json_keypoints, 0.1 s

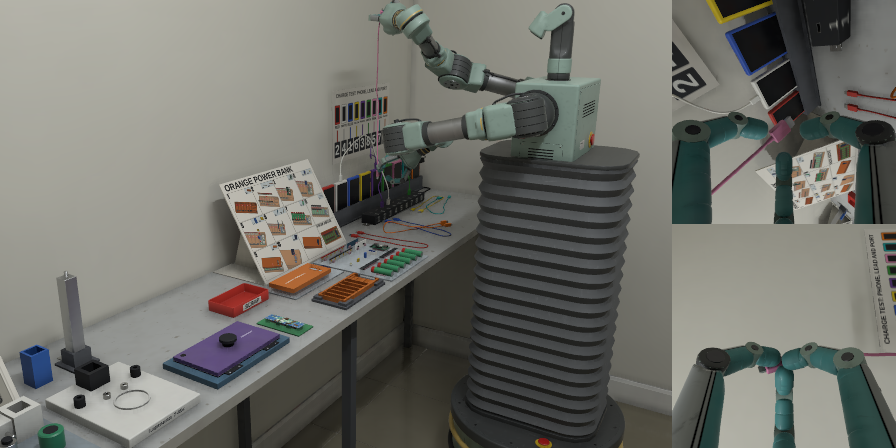R 577 36 704, 77 -64 7, 36 35 -86, 2, tips 0 -13 136, 8 2 133, -5 4 127. L 579 16 201, 78 22 -58, -55 -19 -81, 35, tips 0 26 132, 23 -13 133, -22 -13 133. Base. Camera -454 1933 679, 51 -81 -29, -84 -54 0
{"right": {"points": [485.1, 112.9, 695.9, 573.2, 32.5, 713.7, 581.2, 40.2, 694.5], "thumb": [0.0, -12.7, 136.3], "index": [7.8, 2.3, 132.6], "middle": [-5.4, 3.5, 126.7]}, "left": {"points": [484.6, -9.8, 270.9, 563.3, 11.1, 178.5, 593.9, 21.5, 223.6], "thumb": [0.0, 25.7, 132.3], "index": [22.5, -12.8, 132.8], "middle": [-22.2, -12.8, 133.1]}, "base": [0.0, 0.0, 0.000]}

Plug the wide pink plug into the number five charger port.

{"right": {"points": [485.4, 112.2, 695.7, 573.8, 32.3, 712.6, 581.1, 39.2, 695.3], "thumb": [0.0, 0.8, 125.0], "index": [-6.6, -3.5, 121.7], "middle": [1.0, -0.5, 124.5]}, "left": {"points": [484.4, -9.8, 271.1, 563.2, 11.0, 178.7, 593.8, 21.3, 223.7], "index": [22.6, -12.8, 132.7], "middle": [-22.3, -12.8, 133.0]}}
